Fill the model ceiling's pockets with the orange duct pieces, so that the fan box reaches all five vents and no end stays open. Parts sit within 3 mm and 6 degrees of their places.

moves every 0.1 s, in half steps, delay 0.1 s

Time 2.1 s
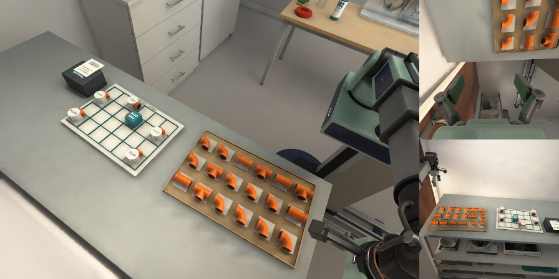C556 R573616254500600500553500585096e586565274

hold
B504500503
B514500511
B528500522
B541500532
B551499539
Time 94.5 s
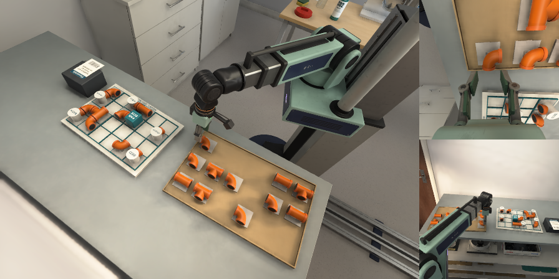C556 R510660364500600500452500412046e532604377

R502536500
R500532500
R500524500
R500516500
hold
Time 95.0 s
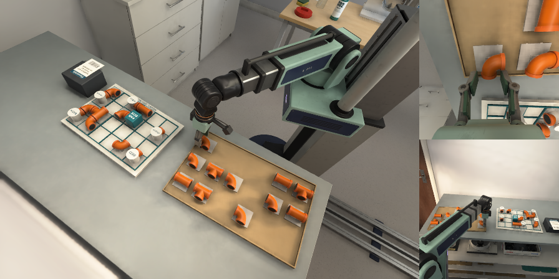C556 R511668364500600500452500412046e532610377

R500506500
hold
R500502500500500500472
hold
hold
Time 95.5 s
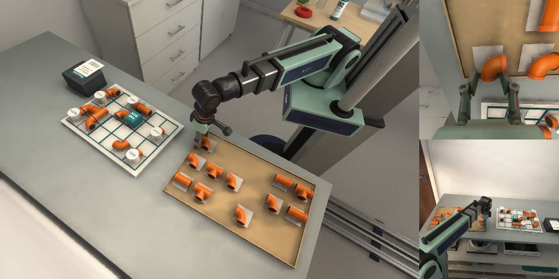C556 R511669364500600500452500412046e532611377

hold
hold
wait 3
R500488500
R500476500
R500456500
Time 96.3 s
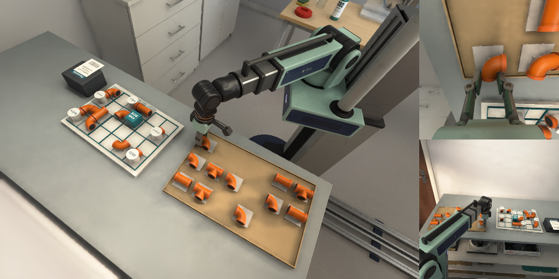C556 R511668364500600500452500412030e532610377

R498442500
R490436503500502500500
R477440509
R452450521500504500500
R428458532500504500500
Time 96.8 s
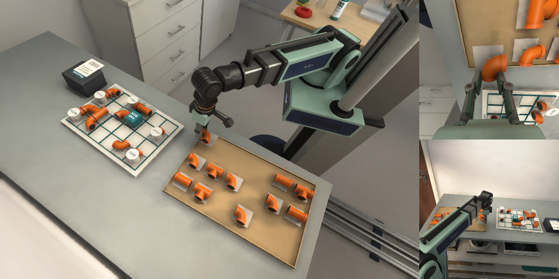C556 R509657365500600500451500413030e531601377

R407468541500506500500
R395476547500506500500
R392486547502506500500
R392494547502506502500
R401502544500506502500
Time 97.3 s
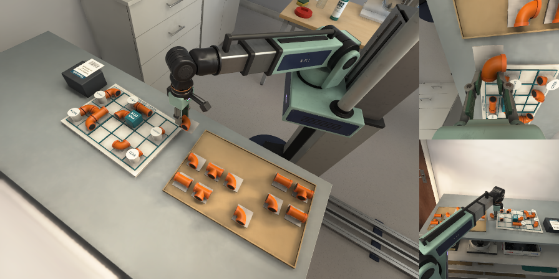C556 R486649375501600500447500415030e507595385

R414510538500506502500
R437516529
R458520518500504500500
R479520509
R490516503
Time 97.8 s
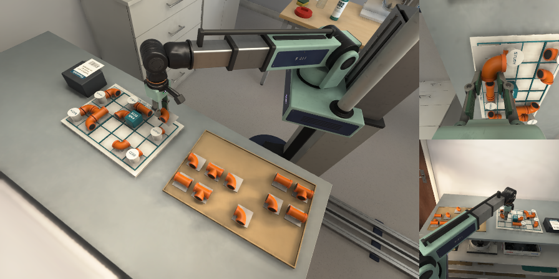C556 R471652381500600500444500417030e495597389

R498510500
hold
hold
hold
hold
R500510500
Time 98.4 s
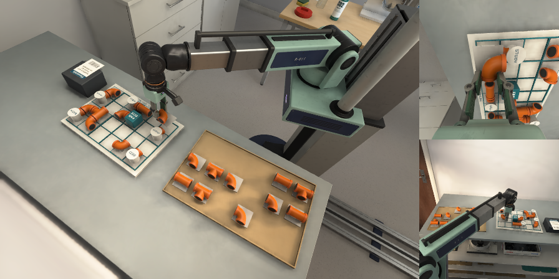C556 R470654382500600500443500418030e494599390

R500522500
R502536500
R502542502
R500544502
R500540500
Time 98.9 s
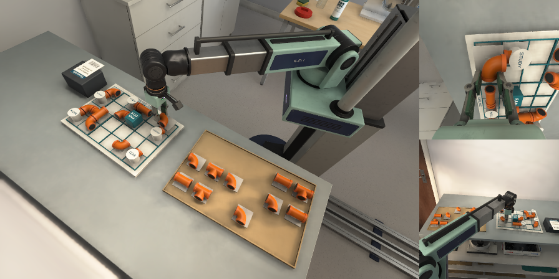C556 R470661382500600500443500417030e494605390

R500532500
R500524500
R500518500
R500510500
R500504500
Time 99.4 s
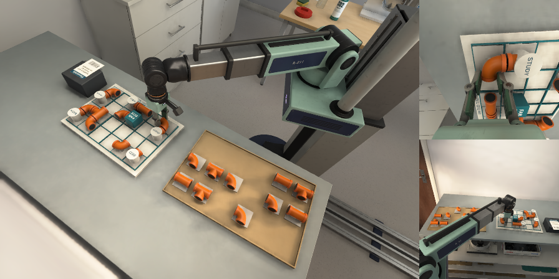C556 R470667382500600500443500417030e494609390

R500502500
hold
hold
R500502500500500500510
R500502500500500500509
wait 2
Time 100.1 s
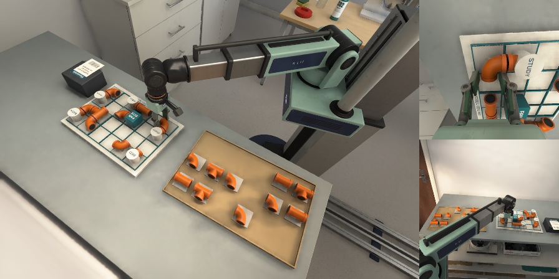C556 R470667382500600500443500418040e494610390

hold
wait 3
R500486500
R500472500
R500454500
R502444498
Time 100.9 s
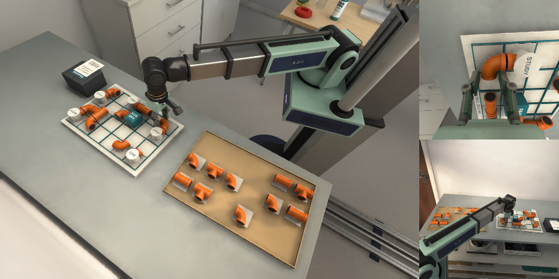C556 R470664382500600500443500418039e494606390

R505448493500498500500
R512458484500498500507
R528472466
R543478446500496500500
R562484423500494500500
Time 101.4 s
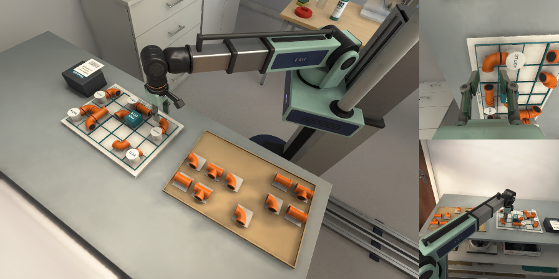C556 R473654378500600500444500417046e498598385

R574490407500494500500
R581498398500494500500
R581504398500494500500
R575510403500494500500
R567514414500494500500
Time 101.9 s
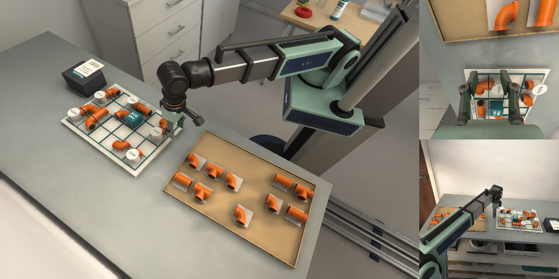C556 R490653357500600500448500414046e514598367

R553520432
R538526452498496498500
R521526475
R509520489
R502512498500500500500
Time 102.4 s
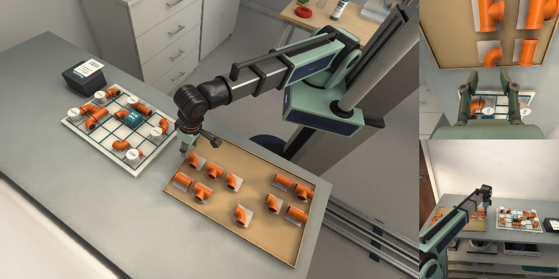C556 R500658344500600500451500413046e521602358

hold
hold
hold
R498508502
R498518502
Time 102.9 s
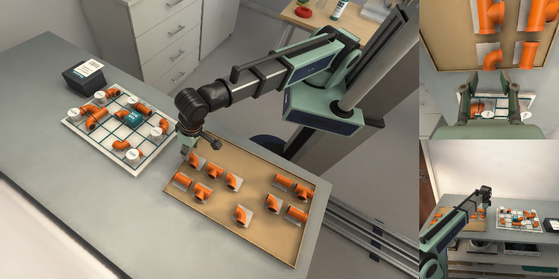C556 R500659344500600500451500413046e521603358

R498530502500498500500
R498536500
R498534500
R498530500
R500524500
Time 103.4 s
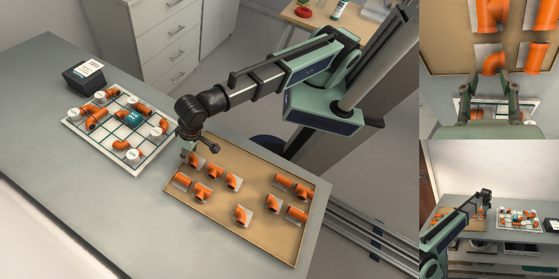C556 R499667345500600500452500412046e520609359

R500516500
R500510500
hold
hold
R500500500500500500472
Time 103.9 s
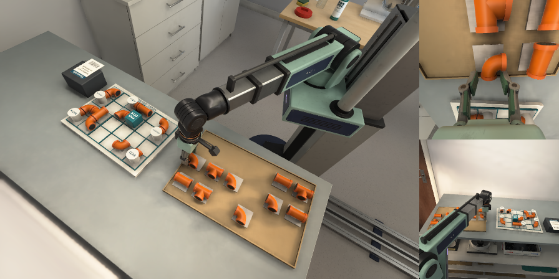C556 R499669345500600500452500412046e520611359

hold
hold
hold
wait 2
R500490500
R500476500
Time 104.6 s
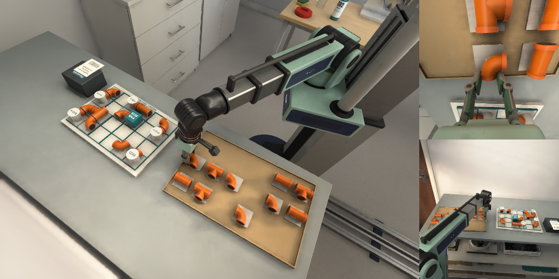C556 R499669345500600500452500412030e520611359

R500454500
R498438500
R488434504
R473438508500502500500
R444448516500504500500
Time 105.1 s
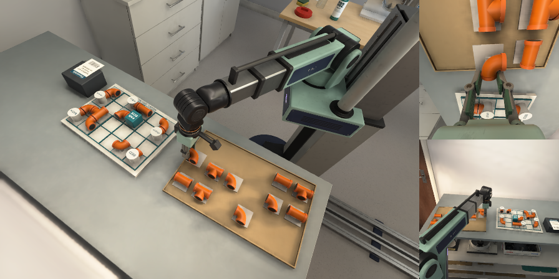C556 R499659345500600500452500412030e520603359

R416456522500506500500
R395468529500506500500
R383478530500506500500
R379486533500506500500
R379494533500506500500
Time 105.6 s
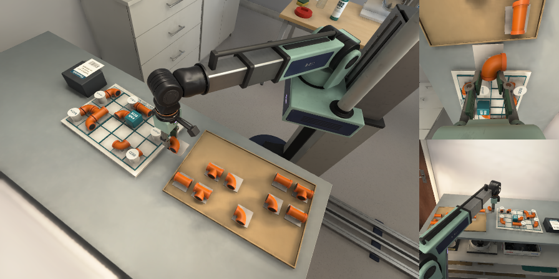C556 R478649351500600500448500415030e497594363

R389504530500506500500
R403510526500506502500
R426518520
R450520515500504502500
R473520508
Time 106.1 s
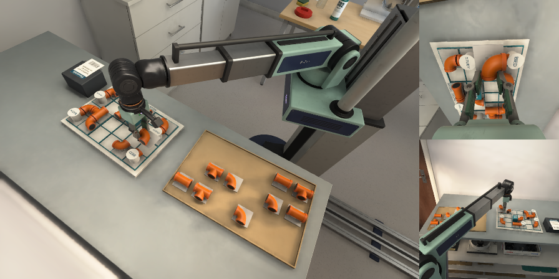C556 R456650356500600500445500417030e479595366

R490518503
hold
R502506500
hold
hold
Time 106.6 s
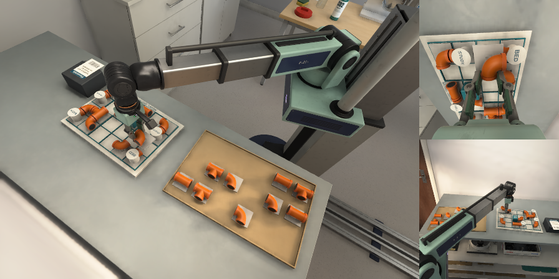C556 R453654357499600500444500417030e476598367

hold
R500508500
R498520500
R498534500
R498542500
R500544500
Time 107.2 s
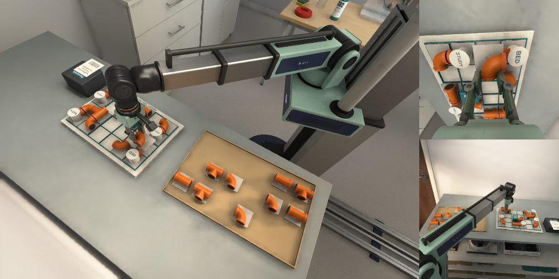C556 R453658357500600500444500417030e476603367

R500542502
R500534500
R500526500
R500518500
R500510500
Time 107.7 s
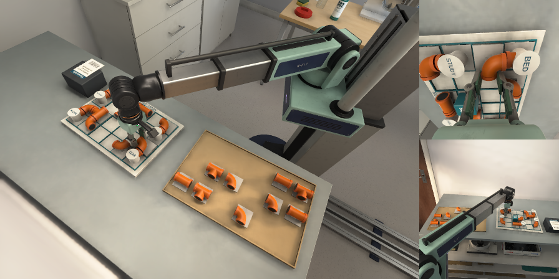C556 R453666357500600500444500417030e476609367

R500504500
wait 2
R500502500500500500510
R500502500500500500509
hold
R500500500
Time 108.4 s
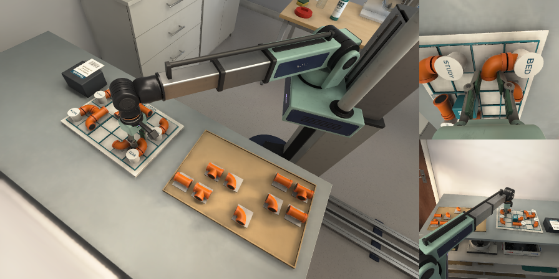C556 R453667357500600500444500417039e476610367

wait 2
R500486500
R500472500
R500452500
R502440500
R513438494
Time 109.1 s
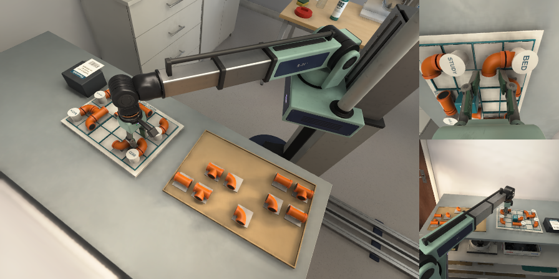C556 R453661357500600500444500417039e476603367

R529444488500498500507
R557456476
R582462464
R603470455500498498500
R614476450
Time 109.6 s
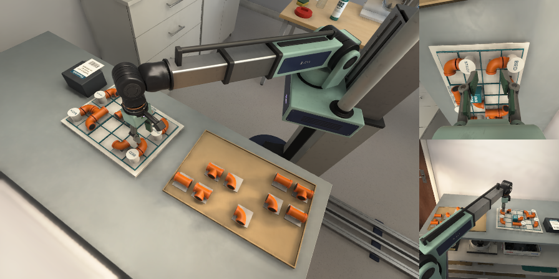C556 R464650352499600500444500417046e489594363

R618482447500496500500
R622486447
R622490447500496500500
R622492447
R622494447500496498500
